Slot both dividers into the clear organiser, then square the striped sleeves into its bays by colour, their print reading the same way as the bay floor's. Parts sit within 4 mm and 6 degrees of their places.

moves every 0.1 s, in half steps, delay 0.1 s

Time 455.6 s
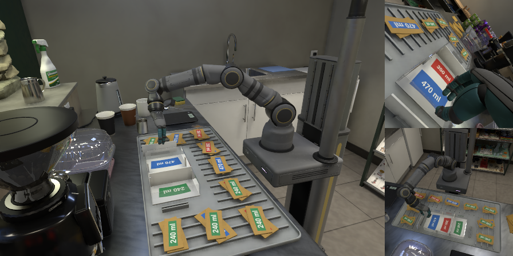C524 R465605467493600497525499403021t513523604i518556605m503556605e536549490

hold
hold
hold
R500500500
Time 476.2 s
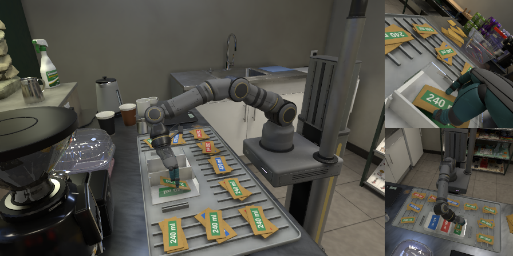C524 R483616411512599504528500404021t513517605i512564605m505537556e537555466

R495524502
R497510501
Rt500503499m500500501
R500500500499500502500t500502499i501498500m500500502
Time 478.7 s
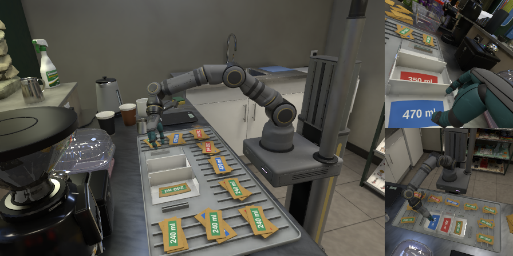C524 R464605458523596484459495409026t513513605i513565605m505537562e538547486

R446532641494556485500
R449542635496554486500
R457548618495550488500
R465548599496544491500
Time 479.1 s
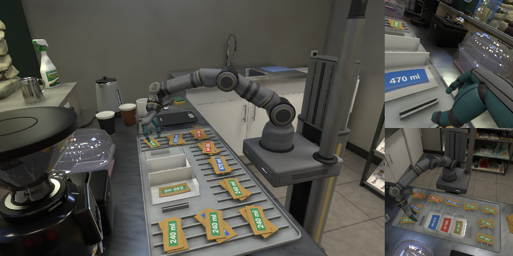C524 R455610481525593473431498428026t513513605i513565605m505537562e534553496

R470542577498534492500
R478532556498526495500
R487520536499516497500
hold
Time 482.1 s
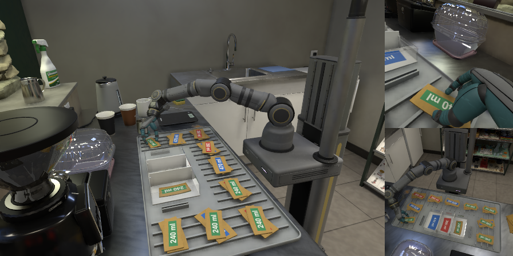C524 R449621495527587460416501445022t514515604i514562605m505537556e530567505

R500484500498500499500
R500476500t500507499i500494499m500500498
R500478500t500504500i500497500
Rm500500501
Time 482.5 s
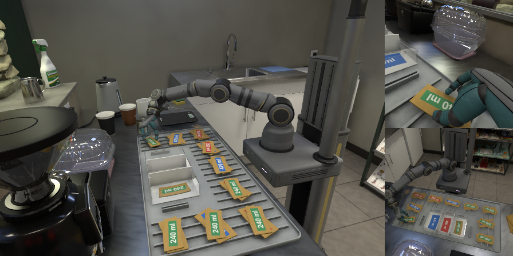C524 R449619495528587459416501445022t513515604i513563605m505537554e530567506

Rm500500502
hold
hold
R506486481500514500500
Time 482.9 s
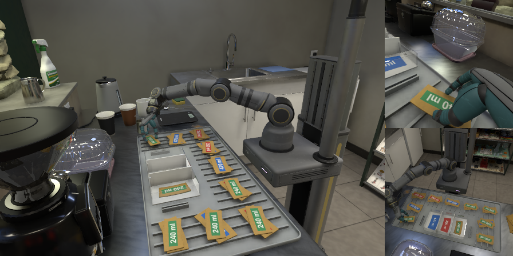C524 R449617495528586459416501445022t513516605i513563605m505537556e530567506

R516470459502530501500e537394454
R529452432503548499500
R539446414505560498500t500505499i500495499m500500501
R546448402504568497500t500506499
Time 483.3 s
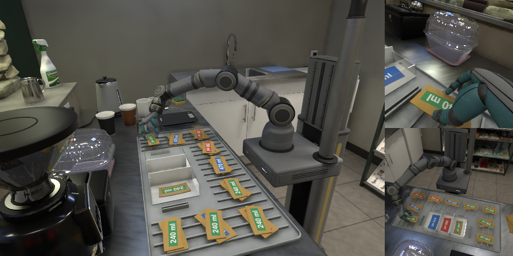C524 R452612487520587455407501462022t513516605i513563605m505537556e535553500

R552460396504572497500t500507499i500494499m500500499
R555474391504574497500t500508499i500493499m500500498
R553486390505572498500t500509499i501492499
R547494400505564498500t500509498i501491498m500501498
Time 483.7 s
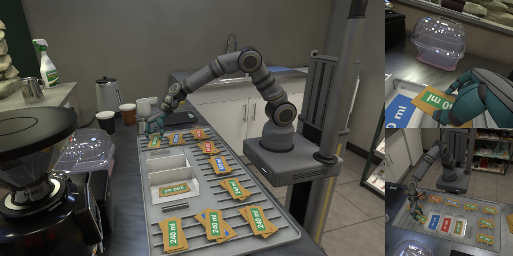C524 R459606469501588452400503504021t513516605i513563605m505537555e553533487

R538496411504556500500
R532498419503550499500m500501498
R531500421503546499500e551506405
R530500423503546499500e554518393
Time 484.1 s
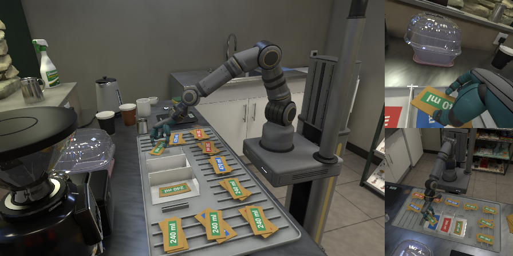C524 R466605453487589456407504537022t513516604i513563605m505538553e566528475

R530498423504548500500e557532383
R533496413504556500500e565556364
R537492397506564501500e571582354
R542492384506570501500
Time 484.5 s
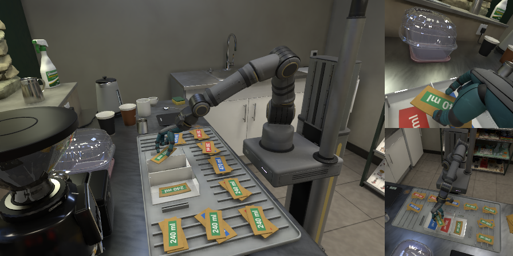C524 R471606440476590463422504562022t513516604i513562605m505538552e575532456

R545494379506572501500
R543498387504568500500
R541502399504562500500
R534504420504550500500
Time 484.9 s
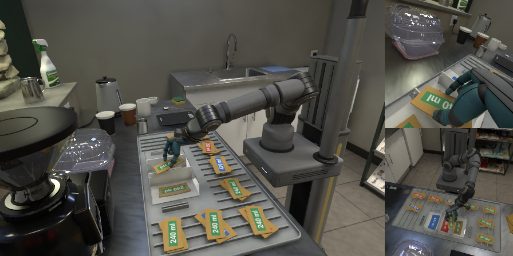C524 R478604420463590478453502588022t513516604i513562605m505538552e583549436

R524506440504538497500
R515504465502524497500
R506502485t500507499i500493499
Rt500504500i500496500m500500501
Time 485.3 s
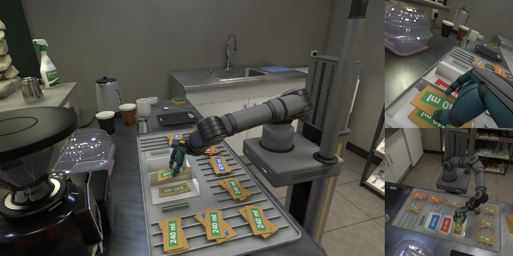C524 R482605411459591488473500596022t513516604i513562605m505538552e579560430

R500500500500500500500t500503500i500497500m500499502
Rm500499503
R499500502
R498508503m500500502
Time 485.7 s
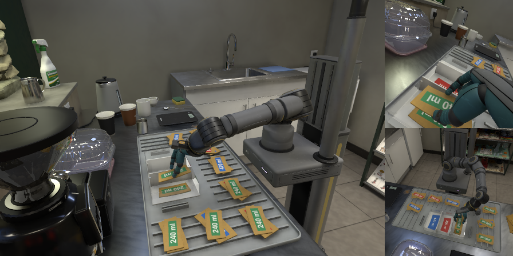C524 R482605410459591488473500596021t513516605i513562605m505537555e579560430

R496526503500502500500
R495546502500504500500
R495560502
R496562503
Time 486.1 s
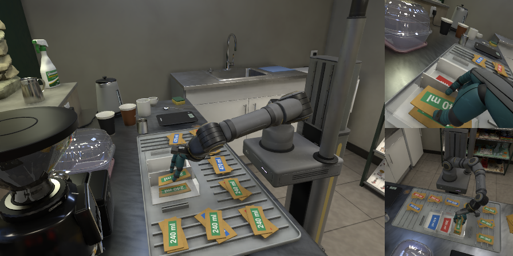C524 R482610410459591489475500597021t513516605i513562605m505537556e578562429

R498554503
R501542503
R501528503
R501516503
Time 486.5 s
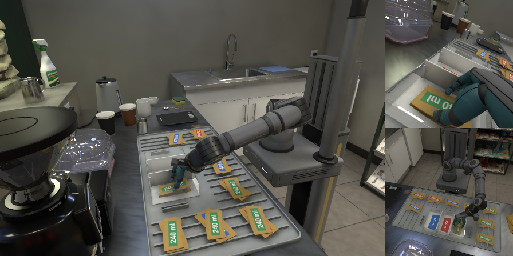C524 R481619410459591489475500597022t513516605i513562605m505537556e578566428

hold
R499502502m500500501
R500500500500500496500t500501500i500499500m500499503
Rt500499500i500502500m500500504
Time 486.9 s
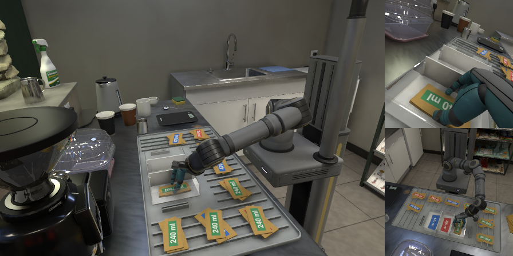C524 R482620410459591489475500597022t513516605i513562605m505537557e578567427

R497498501500500496500t500497500i500503500m500500505
hold
hold
hold
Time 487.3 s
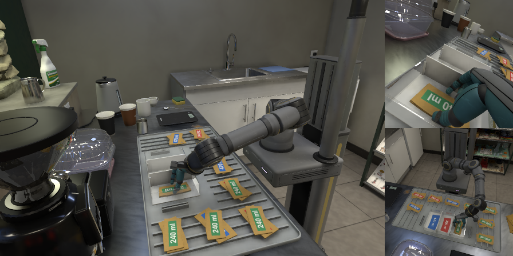C524 R481620410461592490475501597025t513513605i512565605m505537562e577566428

hold
hold
hold
R500500504
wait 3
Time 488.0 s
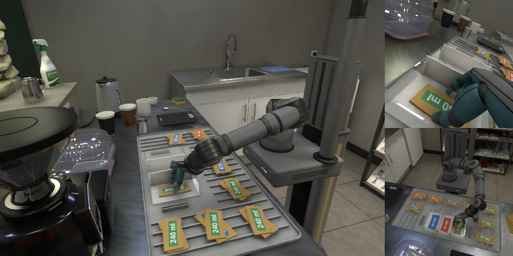C524 R482620411461592490475501597026t513513605i513565605m505537562e577566428

R499482502
R498462503
R499438511500492500500
R498424524500482500500
R494428563500466500500
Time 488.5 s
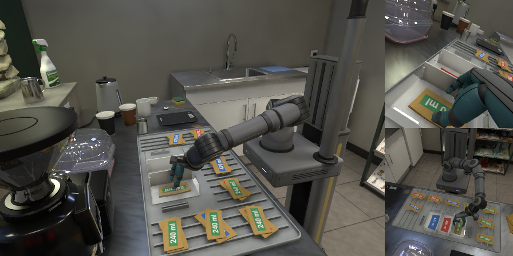C524 R481615411461592489474501597026t513513605i513565605m505537562e577564429

R491442605500454500500t500498500i500502500
R489468641500446500500t500496500i500504500
R492486656500442500500i500504500
R492498661500440500500
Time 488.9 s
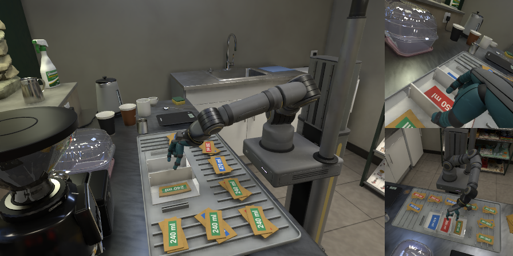C524 R480605425465591480452501588028t512512605i513567605m505537562e585548436

R492504661500440500500
R491506658500440500500
R491508651501442498500
R492506624500452500500
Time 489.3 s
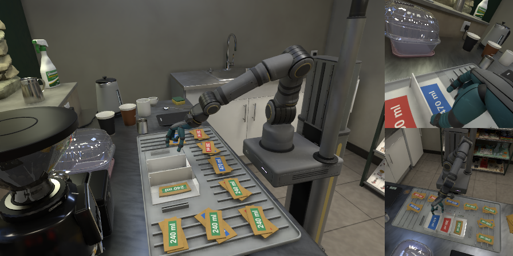C524 R479605452475591469424501565031t512509605i513569605m505537562e583530458

R493502595499464502500
R494500572499472502500
R494502563502476501500
R496504564502478501500
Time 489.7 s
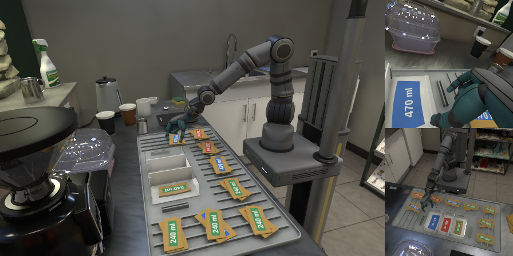C524 R479606470483591463410502545031t512509605i513570605m505537562e578523482

R495512570500474500500
R493522581500468500500
R489528588499462502500
R489532593498460503500
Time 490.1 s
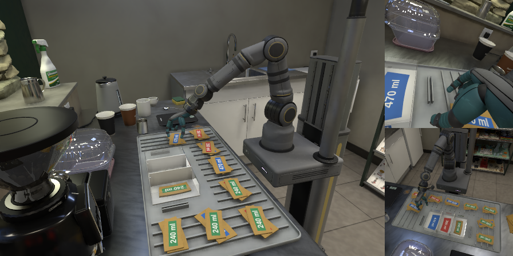C524 R478608482489592462405502531031t512509605i513570605m505537562e574523486

R491536594498460503500
R493536586499464502500
R495532570500470500500
R497522546500480500500
